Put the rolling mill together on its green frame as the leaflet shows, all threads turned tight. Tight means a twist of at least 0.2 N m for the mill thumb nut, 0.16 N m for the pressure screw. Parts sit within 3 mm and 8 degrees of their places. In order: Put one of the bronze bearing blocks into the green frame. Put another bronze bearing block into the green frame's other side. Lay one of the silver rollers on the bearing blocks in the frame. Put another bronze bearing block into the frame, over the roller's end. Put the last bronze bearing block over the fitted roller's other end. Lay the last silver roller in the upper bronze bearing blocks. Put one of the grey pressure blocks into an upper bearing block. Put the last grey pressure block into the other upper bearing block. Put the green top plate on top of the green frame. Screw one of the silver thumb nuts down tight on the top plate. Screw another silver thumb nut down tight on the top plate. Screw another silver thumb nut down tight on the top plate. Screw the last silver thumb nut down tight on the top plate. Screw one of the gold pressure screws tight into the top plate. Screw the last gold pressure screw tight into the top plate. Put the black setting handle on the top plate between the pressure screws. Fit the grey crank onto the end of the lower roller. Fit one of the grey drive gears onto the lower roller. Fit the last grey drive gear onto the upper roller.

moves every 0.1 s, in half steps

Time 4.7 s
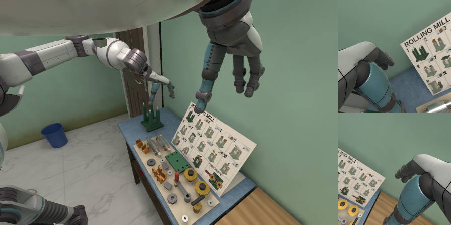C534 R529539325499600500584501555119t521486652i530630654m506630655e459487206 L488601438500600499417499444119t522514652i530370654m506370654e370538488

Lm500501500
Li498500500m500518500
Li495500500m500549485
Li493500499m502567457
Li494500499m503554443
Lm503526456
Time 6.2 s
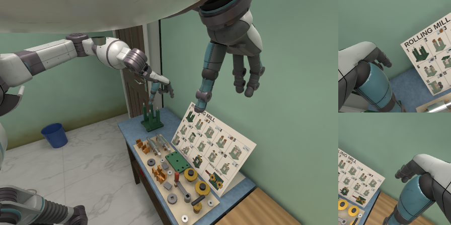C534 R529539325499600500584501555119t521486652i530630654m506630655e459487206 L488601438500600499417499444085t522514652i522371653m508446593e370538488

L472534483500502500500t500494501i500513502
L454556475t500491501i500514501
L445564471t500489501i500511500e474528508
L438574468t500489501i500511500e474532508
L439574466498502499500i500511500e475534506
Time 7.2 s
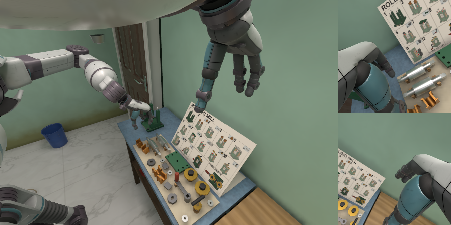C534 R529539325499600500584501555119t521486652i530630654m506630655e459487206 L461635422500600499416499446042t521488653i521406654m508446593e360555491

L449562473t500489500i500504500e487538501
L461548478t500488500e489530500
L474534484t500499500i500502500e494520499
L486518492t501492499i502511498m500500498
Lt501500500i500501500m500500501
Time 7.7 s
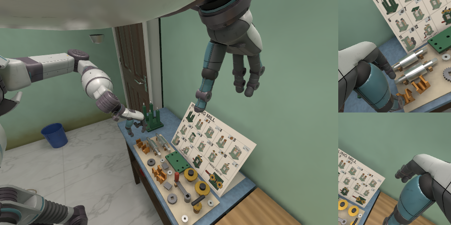C534 R529539325499600500584501555119t521486652i530630654m506630655e459487206 L453644418499600499416499447026t522477653i523415654m509446592e358562491

Lt500496500m500500501
Lt500496500i500500501m500500501
Lt500487498i501511498m500500496
L500510500t500499500i500498500m500499500
L502530501m500500501
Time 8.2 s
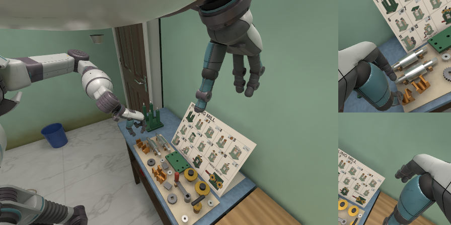C534 R529539325499600500584501555119t521486652i530630654m506630655e459486206 L453646419499600499416499446019t522470652i523416654m509445591e358562491

L501554503501500498500i499492501
L501568503e504536495
L498572504503500499500e505536494
L499566502e506534492
L500552500501500498500e503528493
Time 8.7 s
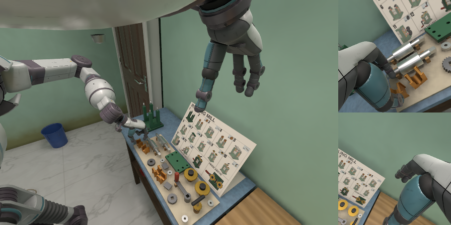C534 R529539325500600500584501555119t521486652i530630654m506630655e459487206 L454661419500600500416500446025t522474653i522411654m509446593e359571489

L498542499e502522496
L498526499
hold
hold
L500500500
hold
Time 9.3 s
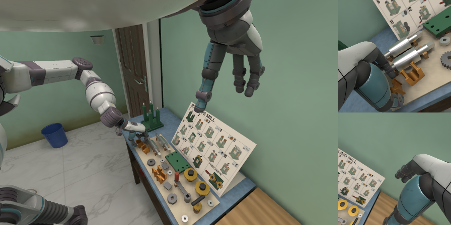C534 R529539325499600500584501555119t521486652i530630654m506630655e459487206 L453666419500600500415500447025t522474653i522411654m509446593e360574488

Lt500499500i500501500
Lt500495500i500504500
hold
Li500504500
Lt500497500i501504500
Lt500497500
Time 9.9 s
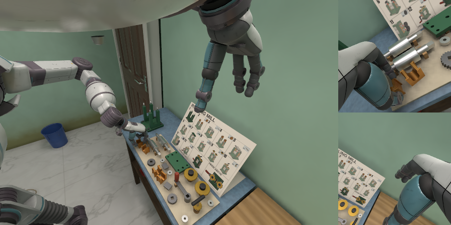C534 R529539325499600500584501555119t521486652i530630654m506630655e459487206 L453666419500600500415500447018t522469653i523415655m509446593e359574488

Li500504500
Lt500497500i500504500
Lt500497500
Lt500497500i500499500
Li501504499
Lt501488497i502514496m500500497
Lt502479494i504523493m500501496
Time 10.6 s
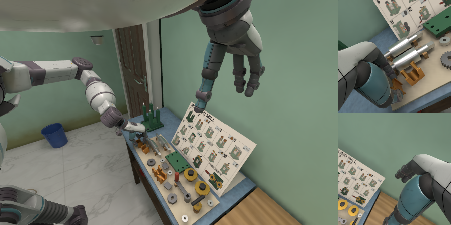C534 R529539325499600500584501555119t521486652i530630654m506630655e459487206 L453666419500600500415500447011t522464653i524420654m509446591e359574488

Lt502476492i504524492
Lt502476492i504524492m500500496
Lm500500496
L500496500m500500496
L500476500m500500496
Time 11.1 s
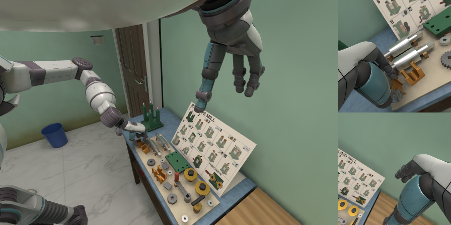C534 R529539325499600500584501555119t521486652i530630654m506630655e459487206 L453666419500600500416500447010t521463653i525420654m509446585e359574488

L502450501
L503422503500506500500t503477493m500500496e489452510
L501408507502512501500e483438514
L502406514502524501500m500499497e467430516
L503416517502534501500e453434516
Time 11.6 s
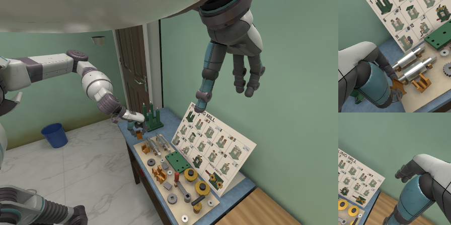C534 R529539325499600500584501555119t521486652i530630654m506630655e459487206 L454646421500600501410500456010t521463653i525421654m509446580e355563491

L505426524502540501500e443436514
L504434526502542501500t504477493m500499499e440442511
L502444529501542498500e438448507
L500454530501540498500
L496464533500540500500
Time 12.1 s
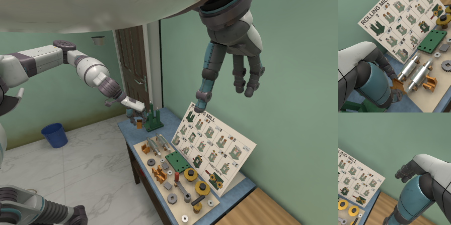C534 R529539325499600500584501555119t521486652i530630654m506630655e459487206 L454632427501600502400502490011t522464653i525421654m509444579e341549494

L495468535502542501500
L494472537502542501500
L494472537502542501500
L498474539500540500500
L502474540500540500500
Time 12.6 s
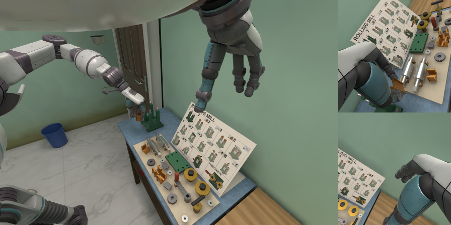C534 R529539325499600500584501555119t521486652i530630654m506630655e459487206 L453625436503600503403502526011t522464653i525421654m509444579e330541494

L506480544500540500500e488472497
L513480550502542501500
L520484553502542501500t504476492
L526490555502540501500
L535494559502540501500
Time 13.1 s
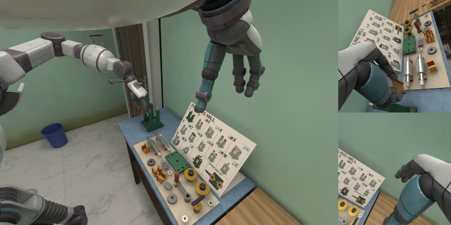C534 R529539325499600500584501555119t521486652i530630654m506630655e459486206 L457621449504600504418501558011t522464653i525421654m509444579e330538493

L539496564502540501500
L543498565502542501500
L543502565502540501500e559520500
L540514557503536499500e560520498
L533528548503530499500e556522497
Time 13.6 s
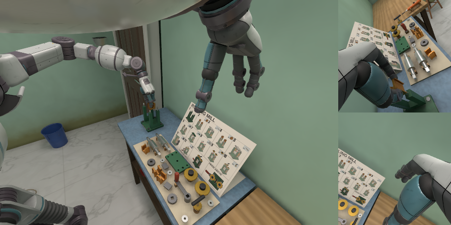C534 R529539325499600499584501555119t521486652i530630654m506630655e459487206 L468623464506600503442501581011t523463653i525421654m509444579e343544493

L518538528502518501500e537522497
L506542511e521518498
L495538502e504514500
L494526499502500501500t506477493i503524492e500508500
Le496502500
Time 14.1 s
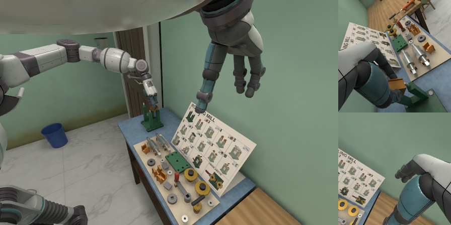C534 R529539325499600500584501555119t521486652i530630654m506630655e459487206 L471628467506600503447501585011t520463652i523420654m509444579e349547493

hold
L490510498
hold
hold
hold
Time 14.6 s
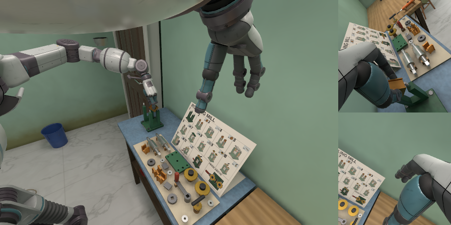C534 R529539325499600500584501555119t521486652i530630654m506630655e459487206 L470628467507600503447501584011t521463652i523420654m509444579e348547493

L492498499t507475492i504526491
L490484498
L492472499
L496464498
L498462499e496480500
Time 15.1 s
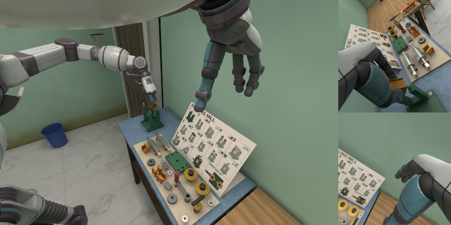C534 R529539325500600500584501555119t521486652i530630654m506630655e459487206 L469622467506600503447500585011t524463653i523420654m509444579e347546493

L498470499e498482499
L500482500
hold
hold
hold
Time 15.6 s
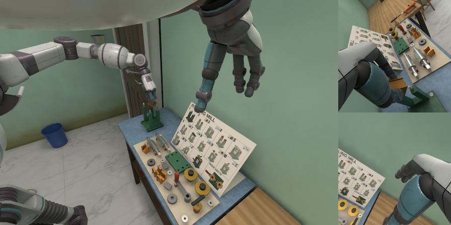C534 R529539325499600500584501555119t521486652i530630654m506630655e459486206 L469619467506600503447500584011t524463653i523420654m509444579e347544493

hold
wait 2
L487484490
L470470480t502474492
L445472462
L425490447e433490503
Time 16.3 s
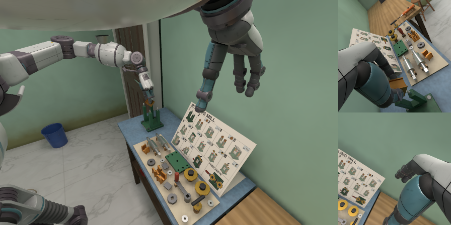C534 R529539325499600500584501555119t521486652i530630654m506630655e459486206 L464615463506600504446500584011t524463653i523420654m509444579e341542493

L417514441e429498501
L424532444e436506500
L445564460e461522500
L469588475t501475491e487530501
L489604491e508536501
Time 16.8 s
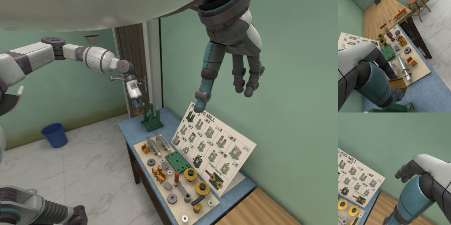C534 R529539325499600500584501555119t521486652i530630654m506630655e459487206 L448627451506600504446500584011t524463653i523420654m509444579e328545494

L497606497e517536501
L500608500e522540501
L498602499e522540499
L500590500e521536498
L499578497e519532497
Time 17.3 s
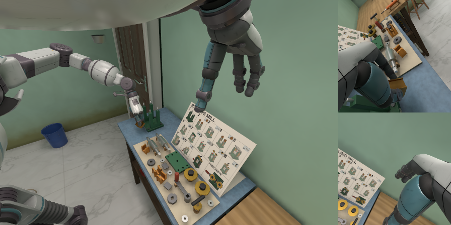C534 R529539325500600500584501555119t521486652i530630654m506630655e459487206 L448653451505600503446500584011t523463653i523420654m509444579e334554494

L500558500e514524498
L498542499e509518500
L500522500e504508500
Le502504501
hold
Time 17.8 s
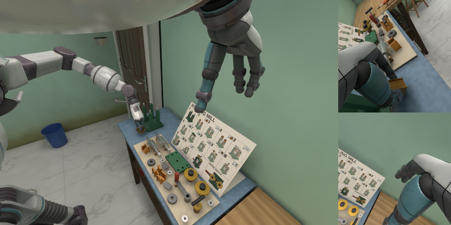C534 R529539325500600500584501555119t521486652i530630654m506630655e459487206 L448662451506600504446500584011t523463653i523420654m509444579e336558493

hold
hold
hold
hold
L500502500
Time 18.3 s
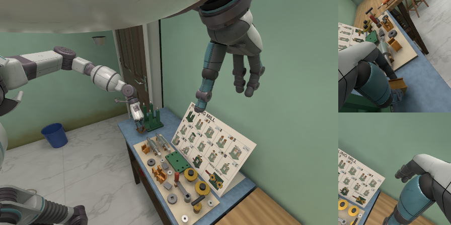C534 R529539325499600500584501555119t521486652i530630654m506630655e459487206 L448662451506600504446500584011t523463653i523420654m509444579e336558493

L500504500
L498508499
L498510499
L500510500
L501508498
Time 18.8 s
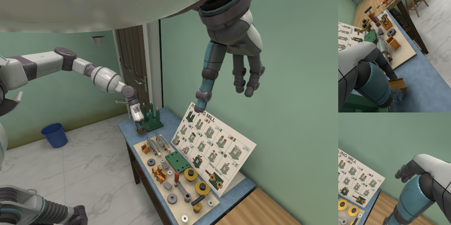C534 R529539325499600500584501555119t521486652i530630654m506630655e459487206 L448665451506600504446500584011t523463653i523420654m509444579e337560493

L501508498
L498510499
L499510502
L500498500
hold
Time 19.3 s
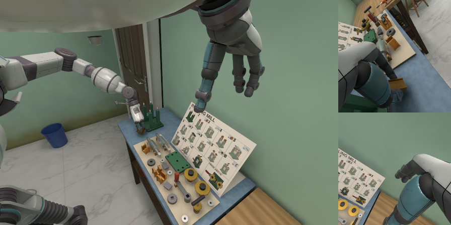C534 R529539325499600500584501555119t521486652i530630654m506630655e459487206 L448666451506600504446500584011t523463653i523420654m509444579e337561493

hold
hold
hold
hold
L498500499
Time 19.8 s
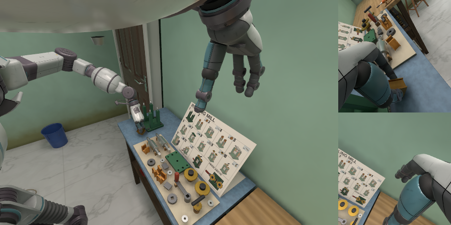C534 R529539325499600500584501555119t521486652i530630654m506630655e459487206 L448666451506600504446500584011t523463653i523420654m509444579e337560493

L495500498
L491500496
L489502495
L492502494
L492502494
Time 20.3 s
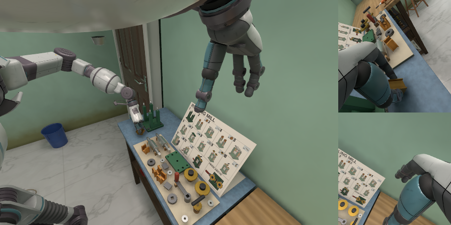C534 R529539325499600500584501555119t521486652i530630654m506630655e459487206 L446666450506600504446500584011t522463653i523420654m509444579e335561493

L492504494
L492504494
L492506494
L492506494
L492506494
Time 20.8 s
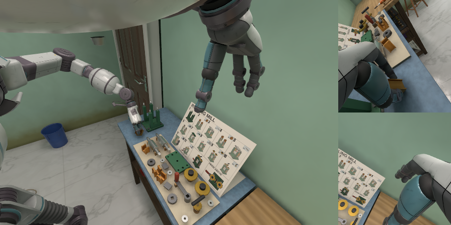C534 R529539325499600500584501555119t521486652i530630654m506630655e459487206 L444667448506600504446500584011t522463653i523420654m509444579e334561493

L493506497
L493508497
L493508497t502475492i505527491
L494508495
L494508495
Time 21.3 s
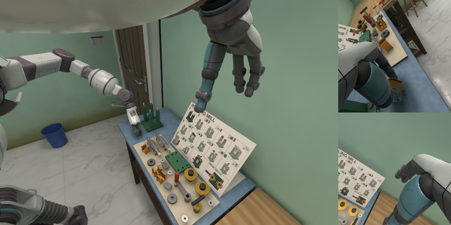C534 R529539325499600500584501555119t521486652i530630654m506630655e459487206 L442669447506600504446500584011t522463653i525420655m509444579e333561493

L494510495
L495510498
L495508498
hold
hold
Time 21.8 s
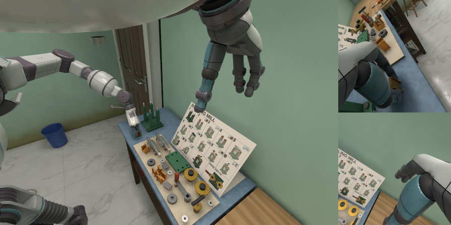C534 R529539325499600500584501555119t521486652i530630654m506630655e459487206 L441671447506600504446500584011t521463653i525421655m509444579e332562493

hold
L501502498t502483495i501518494
Lt500496499i500504499
Lt500501500i501500500
Li501499500
hold
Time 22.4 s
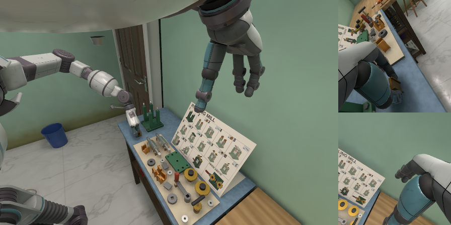C534 R529539325499600500584501555119t521486652i530630654m506630655e459487206 L441671447506600504446500584014t521466653i525419655m509444579e332562493

Lt500500499i500499500
Lt500503500i500496500
Lt500507500i498492500m500501505
Lt500507501m500502509
Lt500504501i498497500m500502509
Lt500501500m500500508
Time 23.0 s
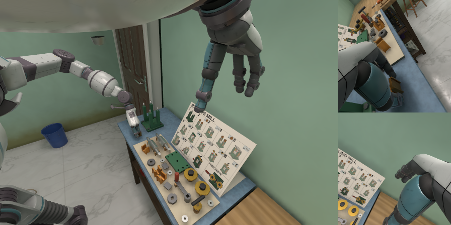C534 R529539325499600500584501555119t521486652i530630654m506630655e459487206 L441671447506600504446500584024t521473653i523411655m509447587e333562493

Lm500499505
L502498501m500500503
L502494501497502501500m500500502
L504490502497504503500
L503488503498504505500e511492500
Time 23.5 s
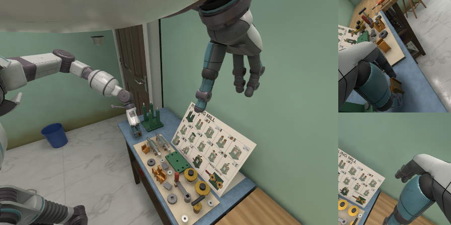C534 R529539325499600500584501555119t521486652i530630654m506630655e459487206 L441670447505600502447501585023t521472653i523412655m509446592e333563493

L504490502e511490500
L502494501e506494501
Le502500501
hold
hold
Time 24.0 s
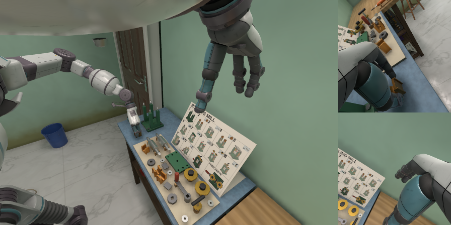C534 R529539325499600500584501555119t521486652i530630654m506630655e459487206 L442669447503600502448500586023t521472653i523412655m509446593e334561493

hold
hold
Lt500498501i500504500
Lt500496501i500506500
Lt500495500i500506500
Lt500494500i500506500
